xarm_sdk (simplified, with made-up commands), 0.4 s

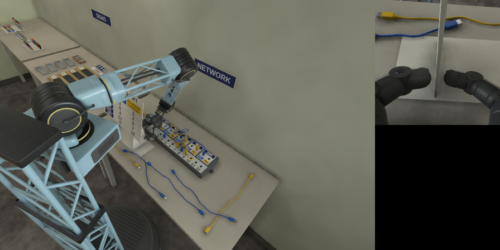R 495 25 53, -73 24 -64, 31 95 0, 15, tips 0 -20 158, 30 122 160, 0 18 160, -30 125 157. Base. Camera -250 -558 1050, 68 26 -69, 41 -91 6
arm.set_servo_cartesian([495.4, 25.0, 53.1, -179.7, -50.3, 161.7])
arm.set_gripper_position(86)
arm.move_thumb(0.0, -20.4, 157.7)
arm.move_index(30.3, 121.9, 159.6)
arm.move_middle(0.0, 18.3, 159.8)
arm.move_ring(-30.3, 124.9, 156.6)
base.move(0.0, 0.0, 0.0)

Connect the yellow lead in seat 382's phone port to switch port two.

arm.set_servo_cartesian([495.7, 25.1, 52.9, -179.7, -50.3, 161.7])
arm.set_gripper_position(79)
arm.move_thumb(0.0, -18.6, 157.6)
arm.move_index(30.3, 124.9, 156.6)
arm.move_middle(0.0, 17.3, 159.8)
arm.move_ring(-30.3, 124.8, 156.7)
